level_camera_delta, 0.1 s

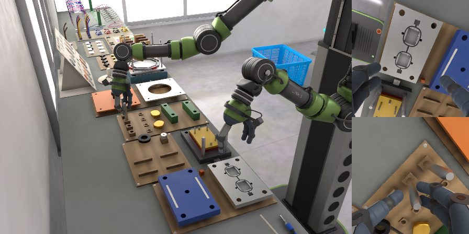R -242 654 1158, 3 99 10, 34 -10 93, 19, tips 0 -19 146, 12 17 146, -12 17 147. L 165 571 768, 0 100 0, -82 0 -57, 87, tips 0 53 145, 12 -51 147, -12 -51 147. Base. Camera 737, -1 52 85, 100 3 0

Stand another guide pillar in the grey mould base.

R500500500500500500490t500506500i500496500m500495500 L500500500500500500501t500500500i500500500m500499500 B500500500
